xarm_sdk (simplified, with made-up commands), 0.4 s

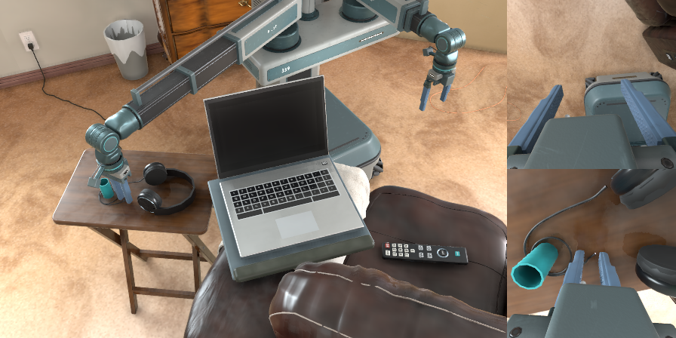R 330 -865 628, 0 0 -100, 84 55 0, 20. L 476 172 629, 0 0 -100, 0 -100 0, 80. Camera 1334 -925 1734, -61 29 -74, 48 88 -5
right.set_servo_cartesian([329.9, -865.3, 628.1, 180.0, 0.1, 123.3])
right.set_gripper_position(212)
left.set_servo_cartesian([475.5, 171.8, 629.1, -179.9, 0.1, 0.0])
left.set_gripper_position(850)

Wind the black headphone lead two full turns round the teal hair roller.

right.set_servo_cartesian([329.7, -865.2, 621.3, 180.0, 0.1, 123.3])
left.set_servo_cartesian([476.2, 172.1, 622.2, -179.9, 0.1, 0.0])
